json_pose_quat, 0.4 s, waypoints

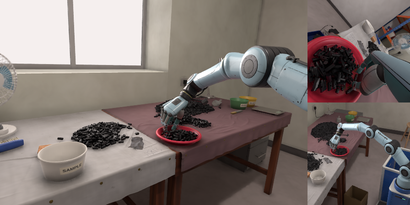R 149 -846 25, 3 -24 -97, 99 14 0, 17, tips 18 32 148, 18 80 150, 8 52 87, -12 48 78, -25 47 70. Camera 665 -79 360, -47 -86 -22, -88 47 4
{"arm": {"position": [0.149, -0.846, 0.025], "rotation": [0.092, 0.652, 0.748, -0.082], "gripper": 0.017, "thumb": [0.018, 0.032, 0.148], "index": [0.018, 0.080, 0.150], "middle": [0.008, 0.052, 0.087], "ring": [-0.012, 0.048, 0.078], "little": [-0.025, 0.047, 0.070]}}

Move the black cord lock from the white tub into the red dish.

{"arm": {"position": [0.149, -0.846, 0.072], "gripper": 0.016, "thumb": [0.018, 0.031, 0.148], "index": [0.018, 0.079, 0.150], "middle": [0.007, 0.052, 0.088], "ring": [-0.012, 0.048, 0.079]}}
